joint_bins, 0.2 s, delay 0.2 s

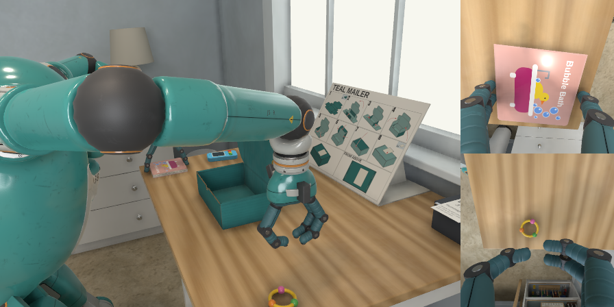R joints 94 92 -84 102 99 -74 26, 468 -408 126, 0 0 -100, 100 6 0, 17, tips 0 -18 130, 12 16 131, -12 16 131. L joints 59 92 -63 117 81 -65 45, 386 385 18, 0 1 -100, -100 -2 0, 126, tips 0 75 146, 12 -73 147, -12 -74 147. Torso joints 433. Base. Camera 179 -933 524, 31 89 -34, 93 -35 -7

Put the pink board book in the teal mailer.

128 128 128 128 128 128 128 35 128 128 128 128 128 128 128 128 128 122 136 127 139 124 134 134 255 128 127 128 128 128 128 128 129 128 128 128 128 128
